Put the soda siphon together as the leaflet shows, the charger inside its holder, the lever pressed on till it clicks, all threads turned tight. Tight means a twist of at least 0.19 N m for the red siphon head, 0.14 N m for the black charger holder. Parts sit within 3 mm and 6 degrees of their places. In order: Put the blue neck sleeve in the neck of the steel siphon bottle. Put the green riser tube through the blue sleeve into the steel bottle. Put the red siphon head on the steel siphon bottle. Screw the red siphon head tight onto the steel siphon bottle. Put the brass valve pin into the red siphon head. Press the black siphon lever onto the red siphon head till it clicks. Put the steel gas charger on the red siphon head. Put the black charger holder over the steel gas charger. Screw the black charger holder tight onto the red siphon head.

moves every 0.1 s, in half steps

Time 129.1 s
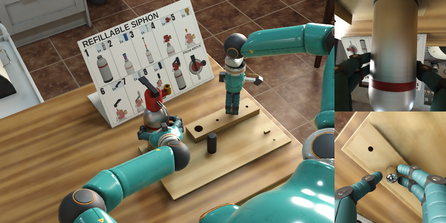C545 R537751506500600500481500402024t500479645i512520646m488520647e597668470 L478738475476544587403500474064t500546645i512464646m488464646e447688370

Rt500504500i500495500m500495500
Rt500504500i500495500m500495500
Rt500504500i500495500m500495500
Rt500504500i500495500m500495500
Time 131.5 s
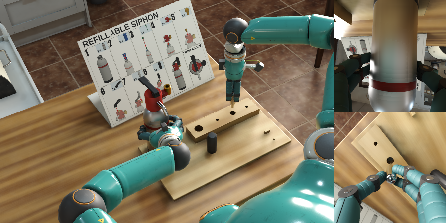C545 R536737506500600499490499401008t500486645i512512647m488510646e598664469 L478738475476544587403500474064t500546645i512464646m488464646e446688370

R462424483500460500500
R447418475500456500500
R435416469498454498500
R429418466498454498500
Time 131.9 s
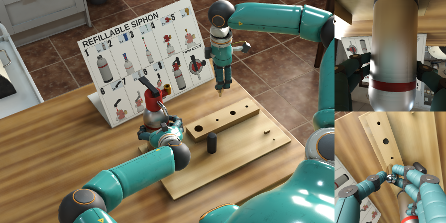C545 R522717499500600499527498404008t500486645i512512647m488510646e589659470 L478738475476544587403500474064t500546645i512464646m488464646e446688370

R426418465500456500500e438474505
R426420465500456500500e435472502
R424418465498454500500e429472499
R426422465498456498500
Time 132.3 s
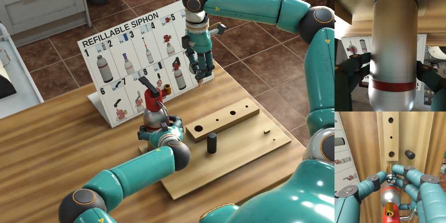C545 R507702493501600498554498416008t500486645i512512647m488510646e579655470 L478739475476544587403500474064t500546645i512464646m488464646e446688370

R426420465500456500500
R426424465500456500500
R429428466500456498500
R438446471500460498500
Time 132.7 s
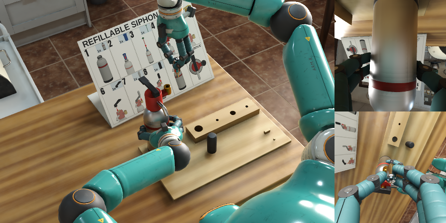C545 R492686485502600498578497438008t500486645i512512647m488510646e561649467 L478738475476544587403500474064t500546645i512464646m488464646e446688370

R451466477500466500500
R471496487500478500500
R487518494500490500500
R496518499
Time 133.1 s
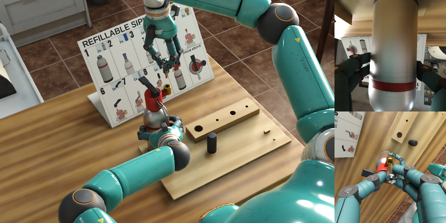C545 R486686483503600498586497449008t500486645i512512647m488510646e553648465 L478739475476544587403500474064t500546645i512464646m488464646e446688370

hold
R500500500
hold
R500504500
R502516500498498502500
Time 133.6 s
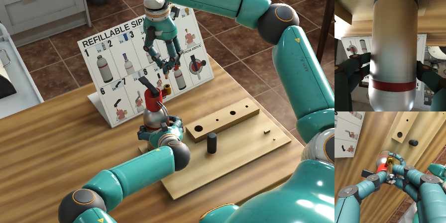C545 R486686483503600498586497449008t500486645i512512647m488510646e554649466 L478738475476544587403500474064t500546645i512464646m488464646e446688370

R502528500497498505500
R502530500
R500526498
R500520498
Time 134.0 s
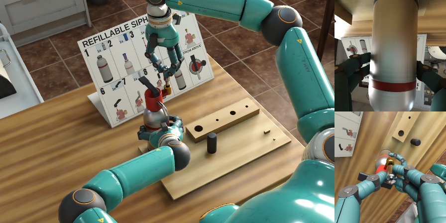C545 R486692483501600497587498450008t500486645i512512647m488510646e556652467 L478738475476544587403500474064t500546645i512464646m488464646e446688370

R500514500
hold
hold
R500500500
hold
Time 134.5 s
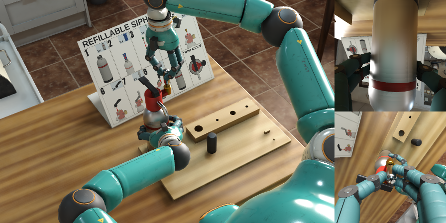C545 R486694483501600497587498450008t500486645i512512647m488510646e556652468 L478738475476544587403500474064t500546645i512464646m488464646e446688370

hold
R500504500
R500510500t500506498i500494498m500496498
Rt500502499i500498499m500498499
Rt500499500i500501500m500501500
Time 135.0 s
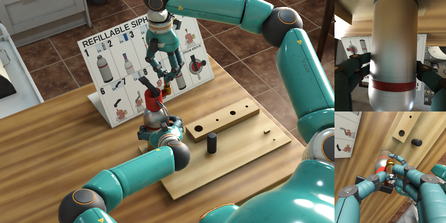C545 R486695483501600497586498450008t500486645i512512647m488510646e557653468 L478739475476544587403500474064t500546645i512464646m488464646e446688370

Rt500498500i500502500m500502500
Rt500497500i500503500m500504500
Rt500496500i500504500m500504500
Rt500497500
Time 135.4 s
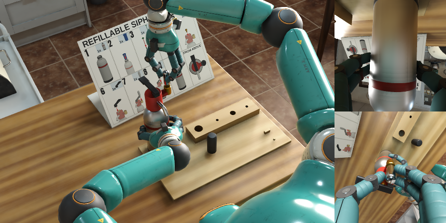C545 R486695483501600497586498450015t500482645i512515647m488514646e557653468 L478739475476544587403500474064t500546645i512464646m488464646e446688370

Rt500499500i500503500m500504500
Rt500497500i500505500m500506500
Rt500494500i500507500m500509500 Li500530493m500530492
Rm500507500
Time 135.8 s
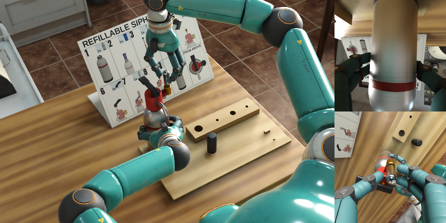C545 R486695483501600497587498450024t500479645i512520647m488520647e557653468 L478738475476544587403500474064t500546645i512464646m488464646e446688370

hold
hold
hold
hold
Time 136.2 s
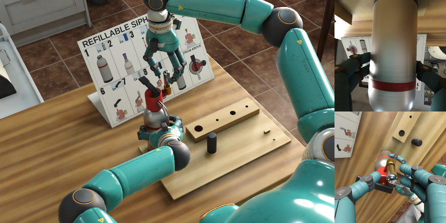C545 R486695483501600497587498450032t500475645i512524647m488524647e557653468 L478738475476544587403500474064t500545645i512464647m488464646e446688370

R500486500
R500468500t500496500i500504500m500504500
R502450498500498500500t500493500i500507500m500507500
R505442493500494500500
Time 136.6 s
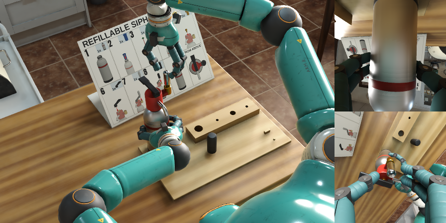C545 R487689483501600497587498450038t500472645i512527647m488527647e556651467 L478738475476544587403500474064t500545645i512464647m488464646e446688370

R515452483500478500500
R528474475500460500500e528486499
R543506468500448500500e550500509
R555534466500440500500e566510514
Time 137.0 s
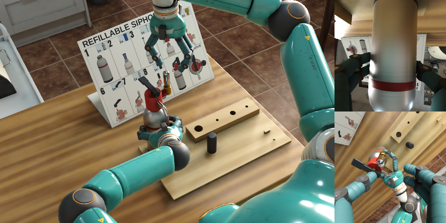C545 R492683478501600498597499475045t500468645i512531647m488531647e561648467 L478738475476544587403500474064t500545645i512464647m488464646e447688370

R560562471500436500500
R561574477500436502500
R556586486500436500500
R551590491498436500500
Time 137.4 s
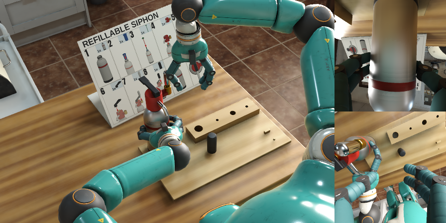C545 R505699472501600500597499522046t500468645i512531647m488531647e577654470 L478738475477544587403500474064t500545645i512464647m488464646e446688370

R546594496498436500500
R542596498498436502500
R539598501498436502500
R533596504498438502500e536524499
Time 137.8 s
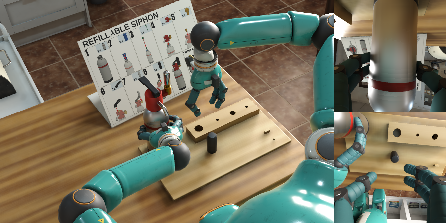C545 R514720472500600500576500565046t500468645i512531647m488531647e588662471 L478738475477544587403500474064t500545645i512464647m488464646e446688370

R523592504500446502500e520520500
R514582501500458500500
R506562501500476500500
R502542500
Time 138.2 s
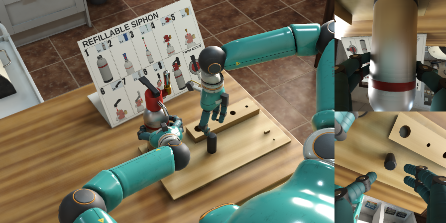C545 R518737473500600500552500585046t500468645i512531647m488531647e591666471 L478738475476544587403500474064t500545645i512464647m488464646e447688370

R500522500500498500500
hold
hold
hold
hold
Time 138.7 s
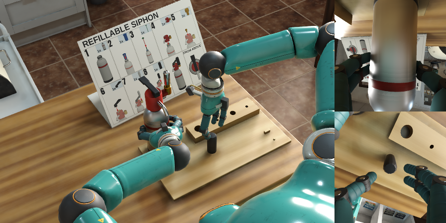C545 R518740473500600500552500586046t500468645i512531647m488531647e590667472 L478738475476544587403500474064t500545645i512464647m488464646e447688370

R498510500
R498520500
R498528500
R500530500
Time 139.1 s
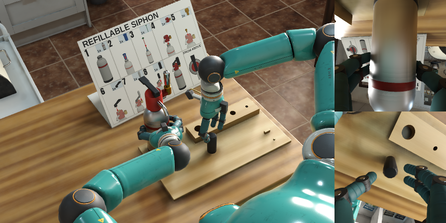C545 R517745473500600500552500586046t500468645i512531647m488531647e590669472 L478738475476544587403500474064t500545645i512464647m488464646e447688370

R500530498
R500526498
R500516500
hold
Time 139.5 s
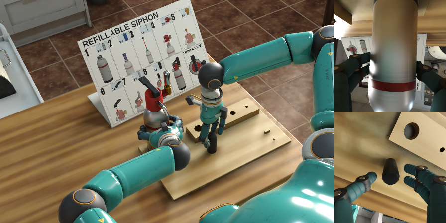C545 R517749473500600500552500586046t500468645i512531647m488531647e589671473 L478738475476544587403500474064t500545645i512464647m488464646e447688370

hold
Rt500504500i500495500m500496500
Rt500511500i500487500m500488500
Rt500512500m500488500
Rt500512500i500488500m500488500
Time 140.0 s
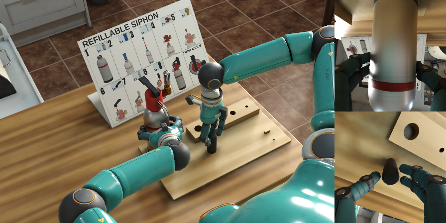C545 R517749473500600500552500586028t500477645i512521647m488522647e589671473 L478738475476544587403500474064t500545645i512464647m488464646e447688370

Rt500505500i500494499m500495500
Rt500501500i500498499m500499500
Rt500506497i500495498m500495498
Rt500513494i500490496m500491496
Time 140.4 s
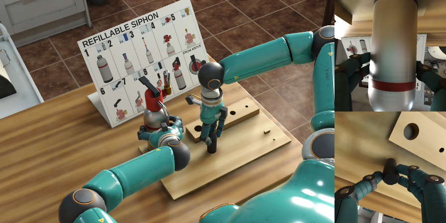C545 R517749473500600500552500586022t500479646i512518647m488519647e589671473 L478738475476544587403500474064t500545645i512464647m488464646e447688370

R500498500t500517493i500487495m500488495
R500488500t500515494
R500476500m500488496
R500466498
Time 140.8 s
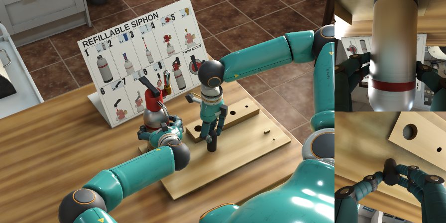C545 R517747473500600500552500586019t500481645i512517646m488518646e589670472 L478738475476544587403500474064t500545645i512464647m488464646e447688370

R500464498
R500476500
hold
hold
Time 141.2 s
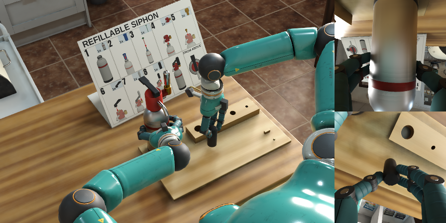C545 R517742473500600500552500586019t500481645i512517646m488518646e590668472 L478739475476544587403500474064t500545645i512464647m488464646e447688370

R500500500
R500498500500498500500
R500484500500492500500
R498468500500484500500
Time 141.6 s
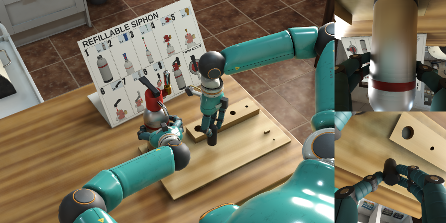C545 R517739473500600500548500588019t500481645i512517646m488518646e590668472 L478738475476544587403500474064t500545645i512464647m488464646e447688370

R498446500500472500500
R496426501500464500500e505472493
R492408503500460500500
R487398505500458500500
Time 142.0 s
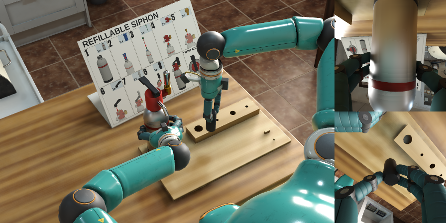C545 R516722473500600500523500597019t500481645i512517646m488518646e591663471 L478738475476544587403500474064t500545645i512464647m488464646e447688370

R481398506500458498500
R477398506502460498500
R473400507502460500500
R467400510500458500500e457468496
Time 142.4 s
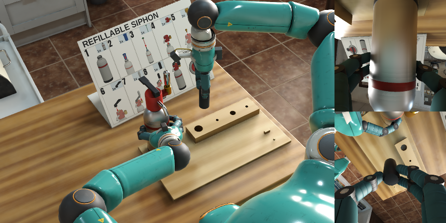C545 R511700475500600501492499600019t500481645i512517646m488518646e585658470 L478738475476544587403500474064t500545645i512464647m488464646e447688370

R462402513500458500500e444470496
R455406512502460500500e436470494
R450412513502458500500e430460486
R444414514502458500500e430444474
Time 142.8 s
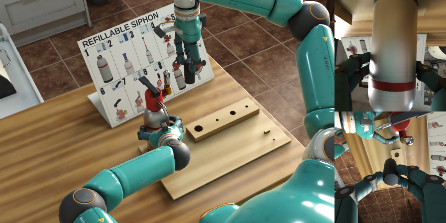C545 R501680478500600501462499592019t500481645i512517646m488518646e572650469 L478739475476544587403500474064t500545645i512464647m488464647e447688370

R440426517502460500500e427440467
R440440517502460500500e430450464
R448470516500462500500e440470472
R460496514500468500500e458490483
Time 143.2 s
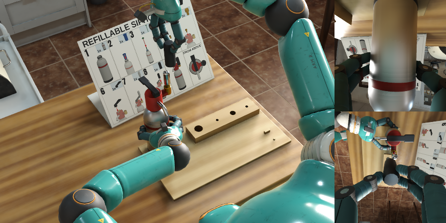C545 R489670481500600501437499578019t500481645i512517646m488518646e557640462 L478738475476544587403500474064t500545645i512464647m488464647e447688370

R475518509502480502500
R491526504502492502500
R500520500 Li500531491
R500508500
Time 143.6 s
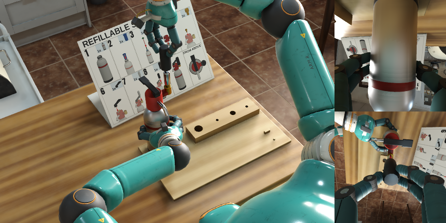C545 R487674482499600502432498574019t500481645i512517646m488518646e555641462 L478739475476544587403500474064t500545645i512464647m488464647e447688370

hold
hold
R500516500500498500500
R500534500
R500546502
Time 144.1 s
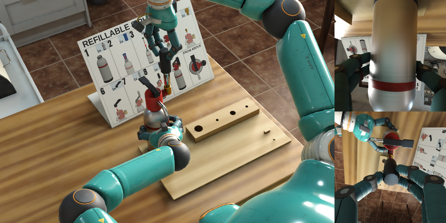C545 R487678482499600502432498573019t500481645i512517646m488518646e556643463 L478739475476544587403500474064t500545645i512464647m488464647e447688370

R500548500
R500550500
R500548500
R500536500
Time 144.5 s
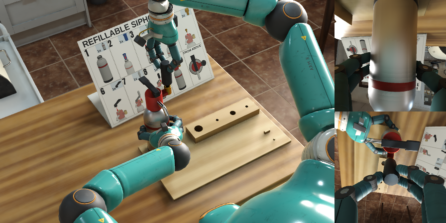C545 R487688482500600502432498573019t500481645i512517646m488518646e558647466 L478739475477544587403500474064t500545645i512464647m488464646e447688370

R500522500
R500510500
R500504500
hold
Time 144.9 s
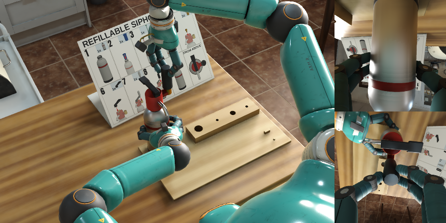C545 R487691482499600502432498573019t500481645i512517646m488518646e559648467 L478739475476544587403500474064t500545645i512464647m488464647e447688370

hold
R500502500500530500500t500521491i500483494m500483494
R500502498500562500500t500523489i500482493m500481493e497486494
R498502498500590500500t500524489i500482493
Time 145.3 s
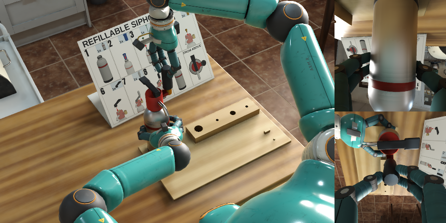C545 R487691482500600502449498586019t500481645i512517646m488518646e559647466 L478739475476544587403499474064t500545645i512464647m488464647e447688370

R498502500502608500500i500482493
R498502500502616500500
R498502500500618500500m500481492
R498502500500618500500e492486491
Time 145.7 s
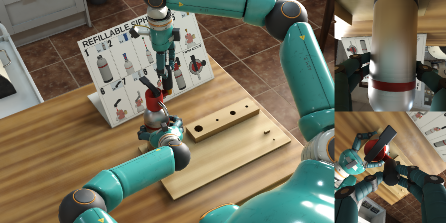C545 R487691482501600502529498596018t500482644i512517646m488518646e557646465 L478739475476544587403500474064t500545645i512464647m488464647e447688370

R498502500500618498500
R498502500500618500500
R500502502500618500500
R500502502500618500500
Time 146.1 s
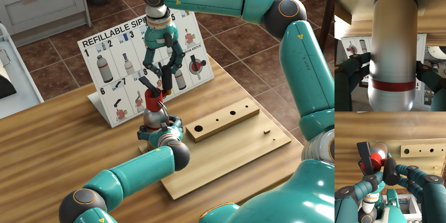C545 R487691482502600499592498540018t500482644i512517646m488518646e556643464 L478739475476544587403500474064t500545645i512464647m488464647e447687370

R500502502502618498500e499486492
R500502500502618498500
R500502500500616500500
R502502500500616500500
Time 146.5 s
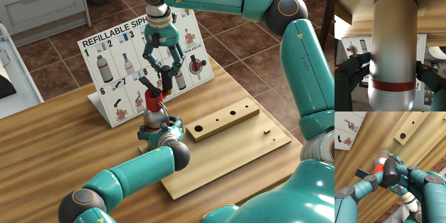C545 R487691483501600497590498456018t500482644i512517646m488518646e556641462 L478738475477544587403500474064t500545645i512464647m488464647e446688370

R502502502502618500500e506482491
R502502500502618500500
R502502498500616500500
R502502500500616500500
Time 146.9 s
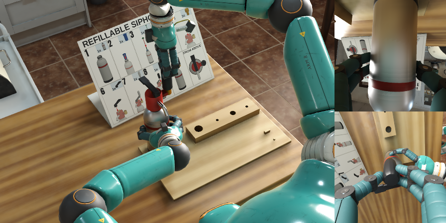C545 R487691483499600497524498403018t500482644i512517646m488518646e558638461 L478738475477544587403500474064t500545645i512464647m488464647e447688370

R502502500502616500500
R502502498500618500500e504478489
R500502498500618500500
R500502498500616498500
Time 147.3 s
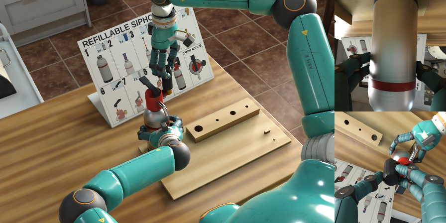C545 R487691483497600499441497419018t500482644i512517646m488518646e559634458 L478739475477544587403500474064t500545645i512464647m488464647e447688370

R500502498502614498500
R500502498502596500500
R500502498500574500500
R500502500500540500500
